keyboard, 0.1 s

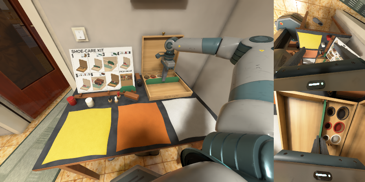R 211 413 610, -2 100 0, -15 -1 99, 5. L -526 177 231, 45 87 22, -45 0 89, 128. Head -26 41. Camera 459, 0 66 75, 100 0 0

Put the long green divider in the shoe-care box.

R> r1 x5
